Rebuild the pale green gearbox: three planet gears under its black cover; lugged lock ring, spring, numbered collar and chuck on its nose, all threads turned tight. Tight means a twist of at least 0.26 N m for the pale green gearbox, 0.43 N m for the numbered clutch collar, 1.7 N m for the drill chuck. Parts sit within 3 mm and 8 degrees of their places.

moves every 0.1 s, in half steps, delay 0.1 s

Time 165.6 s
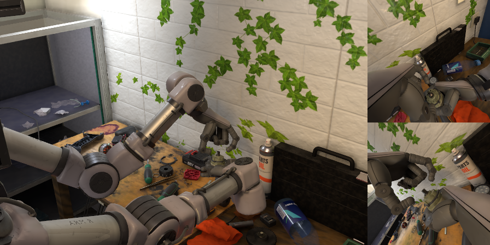C525 R511651496416515552554515583003t528565599i526605625m505560623r489554622l460602603e482620395 L522638493499596472414485451030t515484608i524424610m505456574r489460566l473463559e446629453

L502472506
L500486503
hold
hold
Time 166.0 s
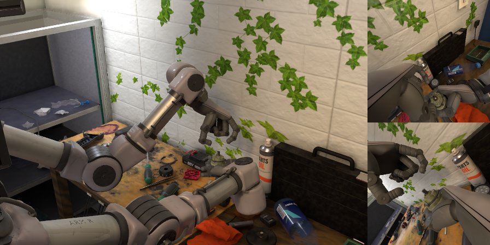C525 R511651496416515552554515583003t528565599i526605625m505560623r489554622l460602603e482620395 L523633494499596472414485451030t515484608i524424610m505456574r489460566l473463559e448625455

hold
Lt501500501i500499502m500500501
Lt500504507i500493509m500499511
Lt500513514i501482515m500491532
Lt500523513i502478511m500463546
Lt500522506i501483504m500441536
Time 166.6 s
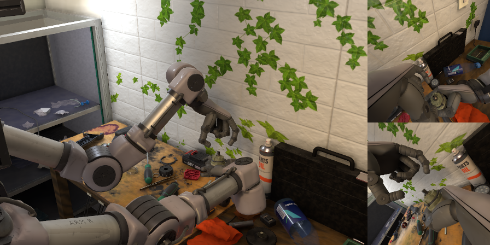C525 R511651496416515552554515583003t528565599i526605625m505560623r489554622l460602603e482620395 L523633494499596472414485451040t515490617i524413621m505456589r489460566l473463559e448625455

Lm500456516
Lt500506499i500496499m500473501
hold
Lm500494500
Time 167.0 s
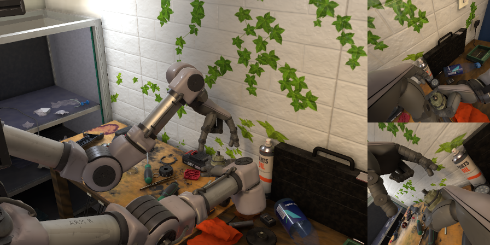C525 R511651496416515552554515583003t528565599i526605625m505560623r489554622l460602603e482620395 L522633494499596472414485451096t515511623i526396625m505400625r489460566l473463559e448625455

Lt500494501i500503501m500502500
L492504507501498502500t500490501i499509501m500507500
L480512517t500488501i499511501m500510500
L464520529504494502500t500489500i499511500m500511500
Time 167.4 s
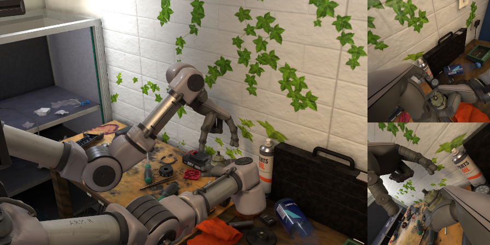C525 R511651496416515552554515583003t528565599i526605625m505560623r489554622l460602603e482620395 L522633495499596472415485450093t515506624i525399625m505398625r489460566l473463559e447626455

L449528539506492500500t500489500i499510500m500511500
L439536548507490502500t500489500i499510500m500511500
L433540554507488502500t500493500i499505500m500510500
L428542558508488501500t500495500i500505500m500505500
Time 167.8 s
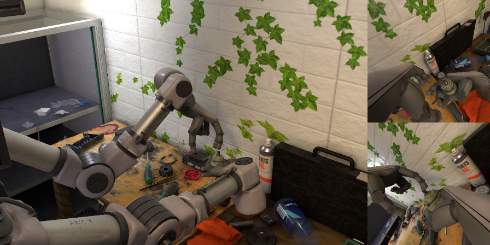C525 R511651496416515552554515583003t528565599i526605625m505560623r489554622l460602603e482620395 L512639503500597476418486445064t515492624i524414625m505412625r489460566l473463559e440633459

L427542559508488501500t500500501i500501500m500500501
L425542557508488503500t500495500i500503500m500501500r500500499l500500499
L425542557508488503500t500498500m500503500r500501500l500500501
L427542559508486501500t500497500i500502500m500502500l500499500
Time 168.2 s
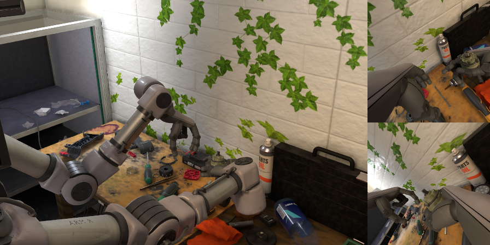C525 R511651496416515552554515583003t528565599i526605625m505560623r489554622l460602603e482620395 L496648515500598482423489437056t515488625i524418625m505417626r489460566l473463559e426642465

L427540559508486501500t500501500m500501500l500500501
L428540558510488502500m500501500
L428542558510488502500r500499500
L428542558508488501500
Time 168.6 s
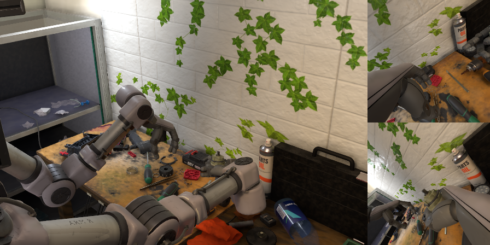C525 R511651496416515552554515583003t528565599i526605625m505560623r489554622l460602603e482620395 L480657528501599488430492429052t515486624i524419625m505419625r489461566l473462560e409648472

L428542558507488502500
L428542558507488502500
L428542558508488501500
L436536551508488501500
